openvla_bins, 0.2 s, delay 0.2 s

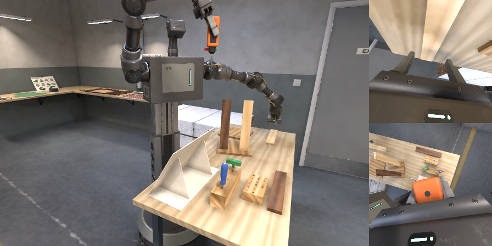R 119 -353 798, 42 87 26, -2 30 -95, 42. L 761 30 1729, 25 65 72, -89 -15 44, 78. Base. Camera 636, 1 -95 -30

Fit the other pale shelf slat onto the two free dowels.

128 128 128 128 128 128 74 128 145 133 128 128 128 180 128 128 128
